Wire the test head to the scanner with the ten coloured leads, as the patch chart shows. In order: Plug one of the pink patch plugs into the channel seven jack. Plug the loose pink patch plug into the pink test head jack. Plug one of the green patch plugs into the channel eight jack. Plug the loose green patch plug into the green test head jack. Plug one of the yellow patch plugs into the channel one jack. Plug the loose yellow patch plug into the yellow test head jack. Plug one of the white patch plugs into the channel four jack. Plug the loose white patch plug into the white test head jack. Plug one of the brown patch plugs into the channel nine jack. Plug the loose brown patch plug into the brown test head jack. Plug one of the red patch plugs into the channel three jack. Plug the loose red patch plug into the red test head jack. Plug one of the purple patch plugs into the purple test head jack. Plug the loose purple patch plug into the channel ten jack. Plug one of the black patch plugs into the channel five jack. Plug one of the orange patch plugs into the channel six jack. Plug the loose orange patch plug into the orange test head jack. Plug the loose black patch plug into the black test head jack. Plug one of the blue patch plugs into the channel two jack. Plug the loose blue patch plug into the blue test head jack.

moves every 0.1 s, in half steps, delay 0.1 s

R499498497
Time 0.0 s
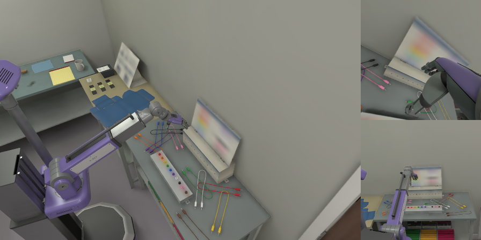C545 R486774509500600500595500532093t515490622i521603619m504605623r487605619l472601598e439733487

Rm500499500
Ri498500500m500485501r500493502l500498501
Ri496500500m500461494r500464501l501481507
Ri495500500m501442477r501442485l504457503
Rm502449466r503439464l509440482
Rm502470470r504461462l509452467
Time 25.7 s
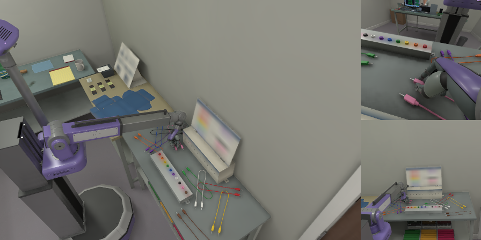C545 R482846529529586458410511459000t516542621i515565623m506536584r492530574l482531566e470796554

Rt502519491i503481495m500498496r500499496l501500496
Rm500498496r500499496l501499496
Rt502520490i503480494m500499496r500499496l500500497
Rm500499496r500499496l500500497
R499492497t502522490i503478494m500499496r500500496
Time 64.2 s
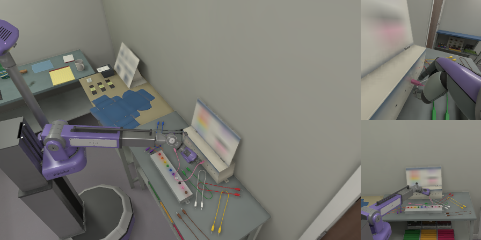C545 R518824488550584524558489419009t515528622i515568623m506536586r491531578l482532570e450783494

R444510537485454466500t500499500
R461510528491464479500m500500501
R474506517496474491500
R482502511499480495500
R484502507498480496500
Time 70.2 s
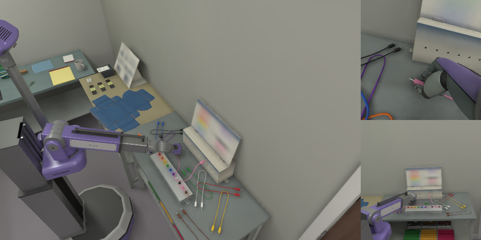C545 R480847524483591538595506530000t516539623i515567623m506537588r491531578l482532570e439793491

Rt501515494i502487498m500498496r500499497l501500499
Rt503524488i504475494r500499496l501499496
Rt503527486i504473492m500498496r500499496
Rm500498496r500499496l501499496
Rt502527486m500498496r500499496l502500496
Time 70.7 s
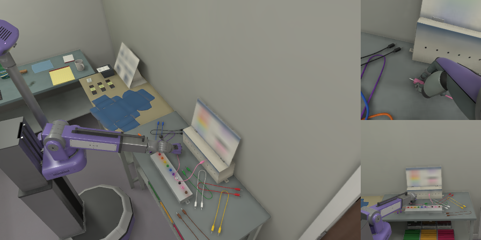C545 R480847524483591538595506530000t516543622i515564622m506537585r491530575l483531566e439794491

Rt503527485m500498496r500499496
R498500499m501498496r500499496l501500496
R498502499m501498496r500499496l500499496
hold
Rm500499496r500499496l500500497
hold
Rt502526486m500499496r500500496
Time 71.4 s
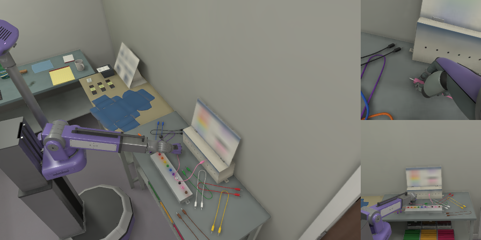C545 R480847524483591538595505530000t517543621i515564622m506536581r492528568l483530558e439794491

Ri504474491m500499496
hold
Rm500499496r500500497
R501500498t505526486m501499496
Rt506523487i489484494m501499496
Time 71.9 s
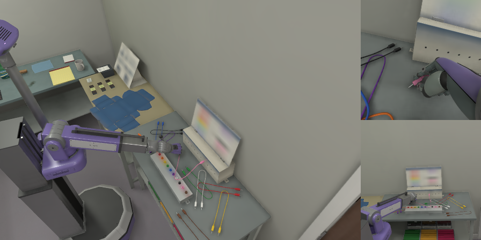C545 R480847524483591538595506530000t512546620i531557621m506536577r492528565l483531557e439794491

hold
hold
Rt508522488i496476491
hold
R498498499
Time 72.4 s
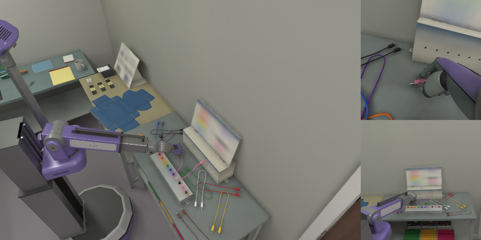C545 R480847524483591538595506530000t510547620i521564623m506537576r492528565l483531556e439794491

Rt507522489
hold
hold
hold
hold
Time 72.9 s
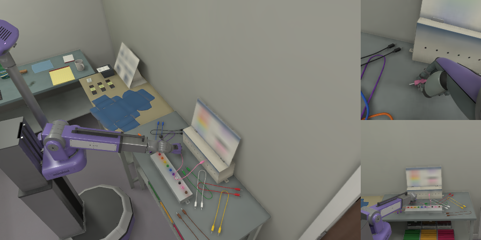C545 R480846524483591538595506530000t509546620i521563623m506537576r492528565l483531556e439793491

hold
Rt507523488
Rt505517492i499480494m500499499
Rt502506498i499494499r500500499
R500502500t501500500i500501500m501500500r500500501l500500501
R500504500t501500500m501500500r499500500l500500499
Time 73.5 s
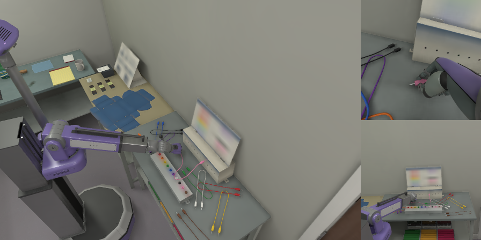C545 R480846524483591538595506530000t508545620i521562623m506537576r492528565l483531556e439793491

R498504499t501500500i500501500r500500499l500500499
Rt500499500i500501500r500500499l501500500
Rt500497500i501502500l500500501
Rt500494500i501503500
Rt500493500i501503499
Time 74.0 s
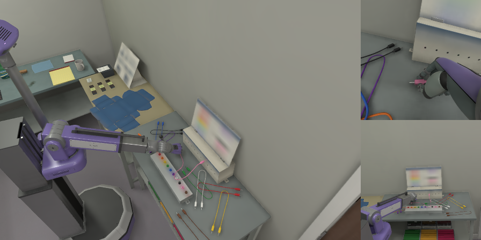C545 R480846523483591538595506530000t509544620i521567623m507537576r492528565l483531556e439793491

Rm499500500
Rt499494502i500499500
Rt499495502
Ri499497500
Ri499497500
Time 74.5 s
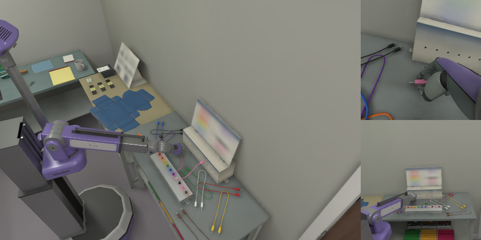C545 R480847524483591538595506530000t510540619i522568623m506537576r492528565l483531556e439794491

Rt498495502i499497500
hold
R498498499
R498494499
R499488497t498496502i500499500
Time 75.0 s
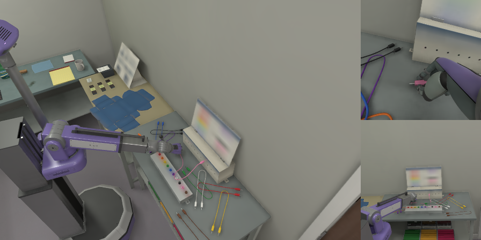C545 R480847524483591538595506530000t510539620i521565623m506537576r492528565l483531556e439793491

R502480489501500498500t499499501i500498500
R504472481t503498500i497500500m500499505r500500503l500501504
R505470475t505494500i497501500m500499508r499502507l500500505
R508472475t505493500i497503500m500500508r500502509l500501510
R506478478t504495500i497502500m500500505r500501505l500500506
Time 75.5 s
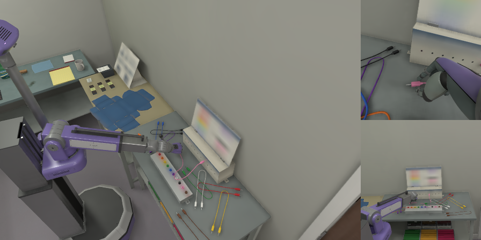C545 R481842521483591538595505530001t511534622i519564623m506536580r492529568l482531559e439790488

R505486484m500500503r500501503l500500506
Ri498501500m500500502r500501503l500500504
Rl500501505
Rr500501503l500501502
R498498499l500501502
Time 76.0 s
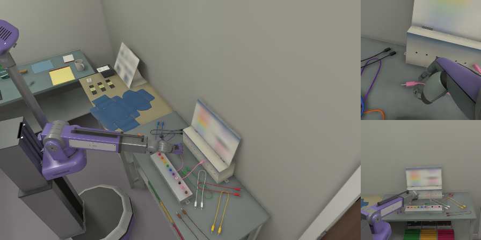C545 R482839517483591538595505530007t515529622i516566623m506536586r492531576l482531568e440787486

hold
R498498499500498500500
R500498500
R504498500501492503500
R506500501503484506500
R511500502505474507500
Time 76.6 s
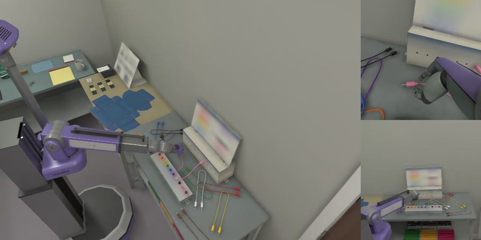C545 R482839518481591538594506534007t515529622i515566623m506536586r492531578l482532570e442787485

R513500501508464509500
R515500502511456509500
R515500502514452508500
R512498503514458508500
R511498502513466505500
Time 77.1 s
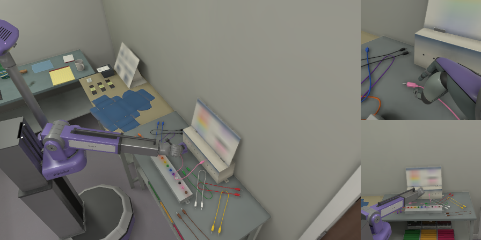C545 R485839518462585535576508564007t515529622i515566623m506536586r492532578l482532570e458790481

R507498500510478503500
R505500499506486501500
R503500499503494502500
hold
hold
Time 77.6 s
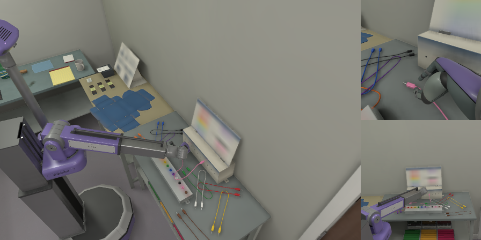C545 R486839519454582534566505575007t515529622i515566623m506536586r492532578l482532570e469792479

hold
R495500501
R492502507
R484506512
R481510517499502497500
R478516517
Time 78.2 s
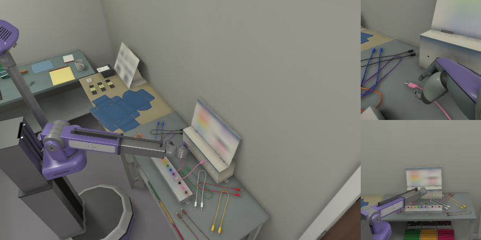C545 R485840520454582534566506575007t515529622i515566623m506536586r492532578l482532570e468793480

R479520516
R488518509
R494512503
R497504501
hold
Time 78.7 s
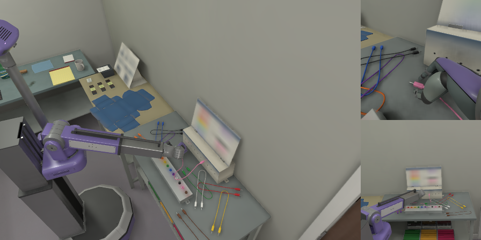C545 R482845523455583534566505575007t515529622i515566623m506536586r492532578l482532570e464797483

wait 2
R501500498
R501504498
R499506497
R498506499
R498504499
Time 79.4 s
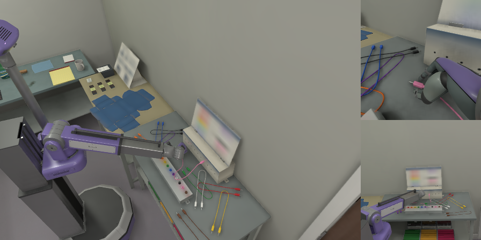C545 R482846523455583534566505575007t515529622i515566623m506536586r492532578l482532570e464798483

R500502500
hold
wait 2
R498500499t500503500i500496499
R498502499t501504500i501495499
R498502499i500497500
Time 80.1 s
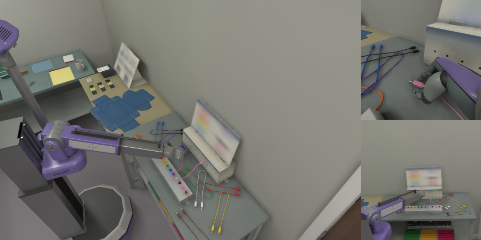C545 R482847523455583534566505575006t515530622i515565623m506536586r492532578l482532570e464799483

R498502499t500504500i500502500
Ri500502500
Rt499503500i500499500
Rt499504500i499500500
Rt499504500i500501500
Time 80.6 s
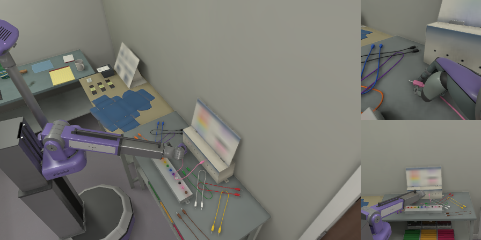C545 R482847523455583534566505575000t516534622i516563622m506536586r492532578l482532570e464799483

Rt499504500i500499500
Rt499504500i501496499
Rt499505500
Rt499505498
Rt500515493i502486496m501499497r500499496l501500498
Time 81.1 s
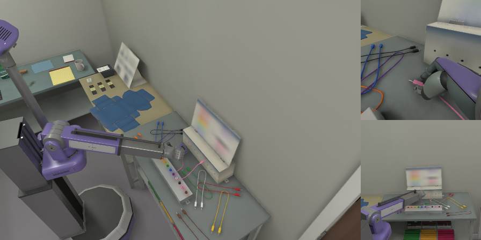C545 R482847523455583534566505575000t517537623i516561622m506536586r492532578l482532570e464799483

Rt502524487i504476492m501498496l501499496
Rt502525487i505473490m501498496r500499496l502499496
Ri505474490m500498496r500499496l502499496
Rm500498496r500499496l501500496
R498494499m500498496r500499496l501499496
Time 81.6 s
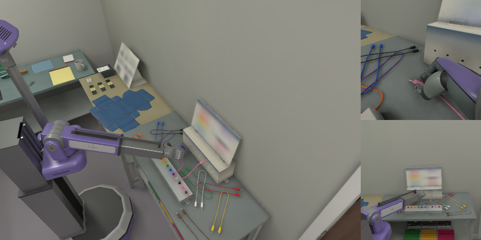C545 R482847523455583534566505575000t517539621i516560622m507534583r492530574l483531565e464799483

R498484499m500499496r500499496l501499496
R504468489499498497500t501521490i504478492m500499496r500499496l501500496
R510454471499492490500t500514494i502486496m500499496r500499496
R521450448496480484500t500510496i502489497m500499496r500499496
R529456427492468477500m500499496r500500496l500500498
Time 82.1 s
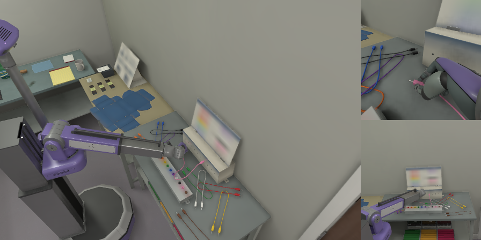C545 R483842521457584533565504576000t516539621i516560622m507533577r492529568l484530559e465794481

R534464413489462468500m500499496r500500496
R531470414485462459500m500500496l500501499
R529472418482460455500r499500497
R528476424480454458500t501512495i502487497m500501498
R528476424480448463500t501511496i501489497l500500501
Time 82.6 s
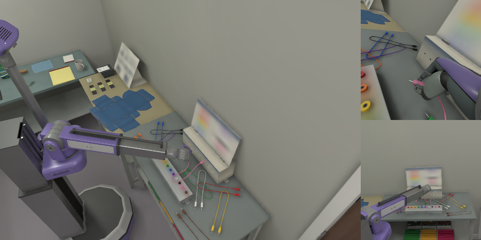C545 R491834500477597512539498592000t516539622i516561622m507532571r492528565l483531556e471783469

R529478422487444467500t501512495i501487496
R526474416498450464500t501511495i501489497m500500499
R522474411513460457500
R514474411523474449500
R508474414522486441500t501511496
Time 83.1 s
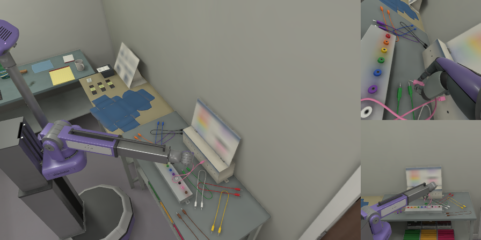C545 R500828479508600503497497600000t516538621i516561622m507533570r492528564l483531556e475775454

R498472416515498435500t501512496i502487497
R491470416507506432500
R479466421499510434500t502515494i503484495
R466462423493514436500t503519492i503483495
R452466424489518443500t503522490i503481493
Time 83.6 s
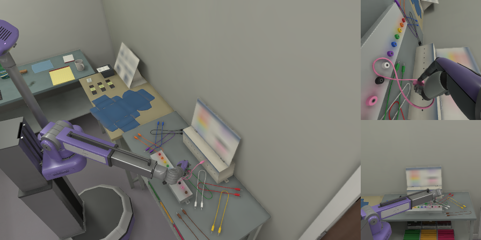C545 R501820459558580514490490599000t516538622i516560622m507532570r492528564l483531556e454777433

R443480423489520455500t503524488i503477491
R454512441490516469500t503526487i504475490
R479548469t502522489i503478492
R500562493t503523488i502476490
R506550501t504525487i501474489
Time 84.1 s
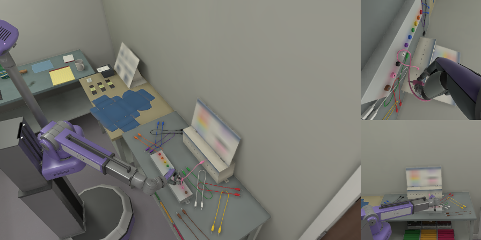C545 R492819442583556499501500600000t516539621i519560622m507532570r492528564l483531556e430783426

R502528504t504522490i500477491
Rt502514494i501485495l501500500
R499502502t502511496i501488497
Rl501500501
hold
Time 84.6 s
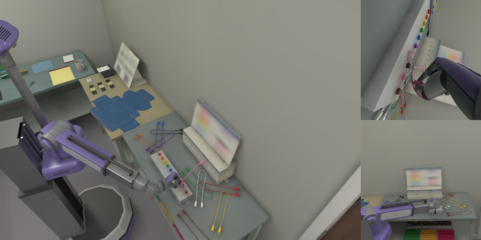C545 R493826443583556499501500600000t514539621i516561622m507532570r492528564l483531556e431789426

Rt502513495i502487496
hold
hold
R497502501503500499500
R497506501507500500500
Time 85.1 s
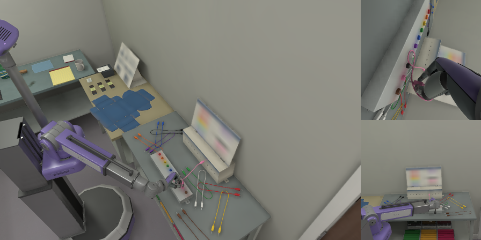C545 R493826443583556499501500600000t515538622i516560622m507532570r492528564l483531556e431789426

R495508501509500501500
R496508502509500501500
R497508501
R500508500503500499500
R499508502
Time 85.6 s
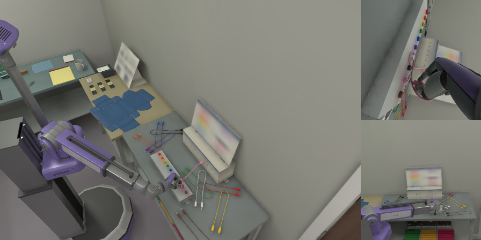C545 R492829443583556503501494600000t515538622i516560622m507532570r492528564l483531556e431792425

R499510502
R497510501
R498510499
R498510499
R500498500t503517493i503483495
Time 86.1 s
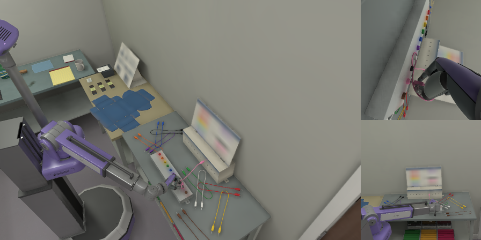C545 R492831443583556503501493600000t514538622i516560622m507532570r492528564l483531556e431794425

Rt504519492i503481494
hold
hold
hold
hold
R501510498t503516494i503484495
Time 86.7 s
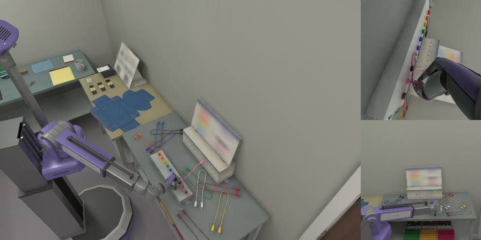C545 R492831443583556503501493600000t514539622i516560622m507532570r492528564l483531556e431794425

R502518497
R503520495t504518492i503481494
R504516493t504521490i503477492
R503514495t506524488i505473490
R504512498t506526486i502470487
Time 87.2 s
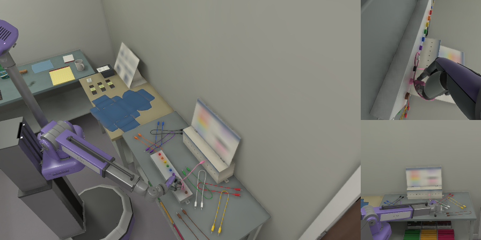C545 R492833443583555503501493600000t512541621i524560622m507532570r492528564l483531556e431797424

R503510499t508529484i498468485
R502506501t510531482i504464482
hold
hold
Ri506465483
hold
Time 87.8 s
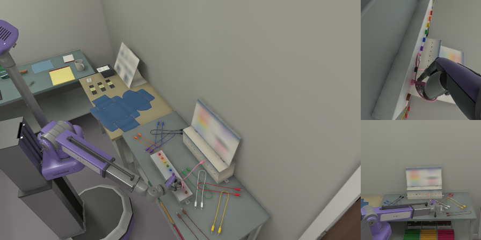C545 R492834443583556503501493600000t508541621i517560622m507532570r492528564l483531556e431797424

hold
R505508496499502502500t512535478i507461479
R506512494t513536477
R506512494i508460478
R503512495
R503510499
R505510503
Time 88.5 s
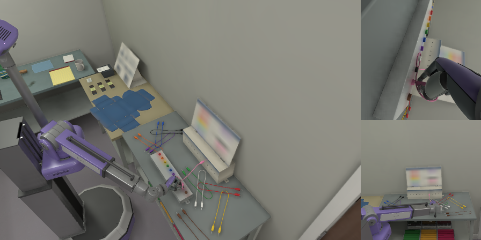C545 R492835443583556503501493600000t507542620i516560622m507533570r492528564l483531556e431798424

R508510502
hold
R508510498
R506510497
hold
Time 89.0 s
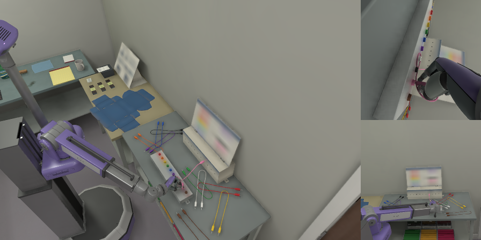C545 R492835443583556503502493600000t507542620i516560622m507533570r492528564l483531556e431798424

hold
R507514495
R508518491499498502500
hold
R506516494497500501500
R505516499
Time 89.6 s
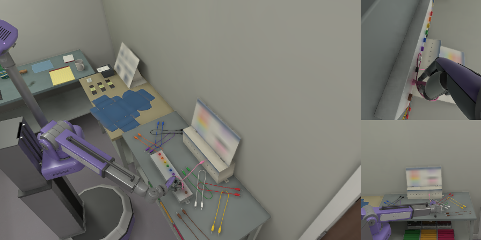C545 R491835443583556504500492600000t506543619i516561622m507533570r492528564l483531556e432798423

R506516501
R509516501
hold
R508516498
R507516495
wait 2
R501504494t514531482i508462482m500500502r500501500l500500502
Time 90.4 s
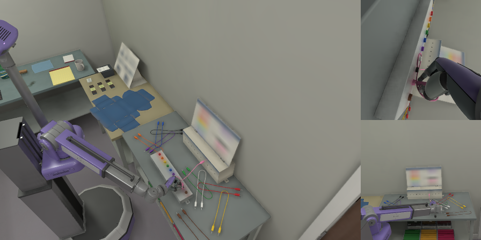C545 R491835443583556504500493600000t506543619i516561622m507533570r492528564l483531556e431798424

R496494495t511515493i504478493m500500506r500501505l500501505
R497490521501504503500t509494501i500498500m500502509r500503507l500500508
R500490551508512502500t507487502i498505501m500502510r500502510l500500508
R514492568525530505500t507488501i497509501m500503509r500501506l500500506
R530498568541548510500t507496500i498508501m500502508r499501503
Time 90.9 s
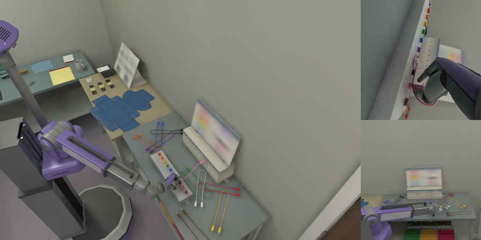C545 R492833447582557501507489599010t510523623i516562622m507534579r492531573l483531564e430796428

R539502560551560511500t508508498i499502500m500502506r499500504l500501506
R540504555557562513500t511520498r500500502l500501502
R539506557562560513500t516529497r500500502l500501502
R542508559562556513500t523537495l500501502
R504502505500500500500t533542496i500504501 B500500500
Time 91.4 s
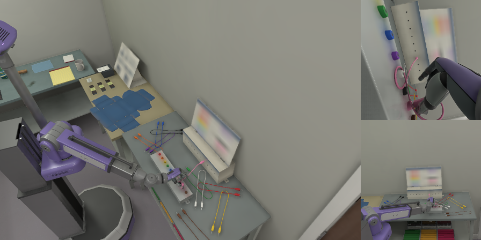C545 R498832454571569486557455569039t489497619i515566623m507537586r491531578l482532568e426799445

R497502501486486496500t540529501i500521500
Rt539527498
Rt534521494l500500501
Rt535522494
Rt536522494
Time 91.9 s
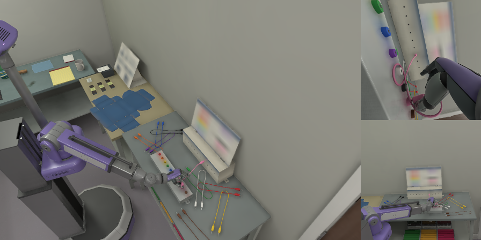C545 R497832452571568484557458571041t501506622i515586623m507537586r491531579l482532570e426798446

R507506525
R505504524t535521493
R504504521
R504504521t535522493
R502504520
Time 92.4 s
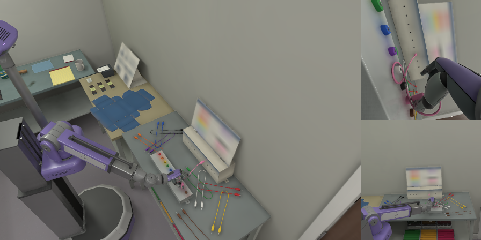C545 R498831451571568484556458571040t505507621i515587623m507537586r491531579l482532570e426798445

R502504520
R502504520507500500500t533522493
R501504519t533522492
R501504519
R501504519
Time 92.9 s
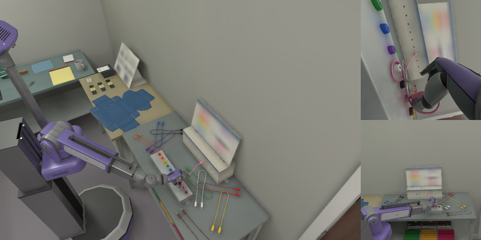C545 R498831450571568484556458572039t507508622i515587623m507537586r491531579l482532570e426798444

R501502519
R500502516
R498502511
R497502505t528518493
R496502507
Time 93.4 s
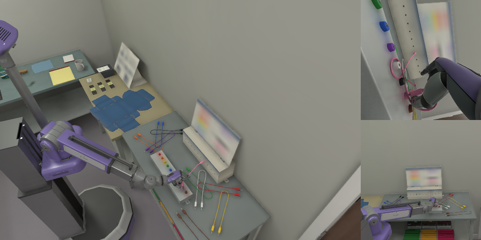C545 R498831449571568485556458572035t512512621i515587623m507537586r491531579l482532570e426798442

R495504509t525514494
R496504511t524512494
Rt524510495
Rt524508496
Rt523507496
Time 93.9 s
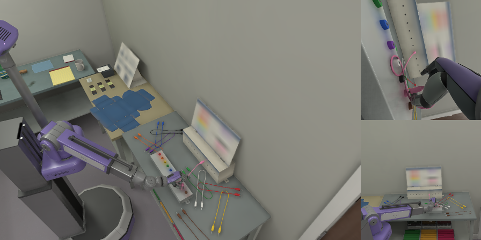C545 R497831447572568485556457571031t516515621i515587623m507537586r491531579l482532570e426798441

Rt523505497
Rt523504497
R496504511t506500500i500496500
R493506508t501499501i500492501
R492508502t500498500i500490500
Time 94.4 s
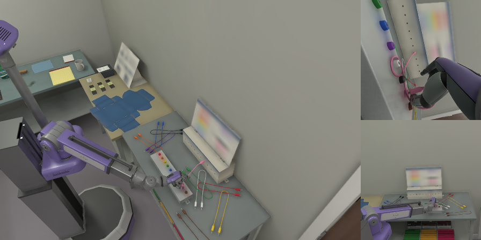C545 R497831447572568485555457571033t516514621i515586623m507537586r491531579l482532570e426798441

R491506495501498498500i500489500
R490504490498496499500t502499500i500491500
R488504489495492497500i500491500
R490504490490486497500t500505500i500496499r500500499
R492504491486482496500t501521497i502483496m500498497r500499496l501500498
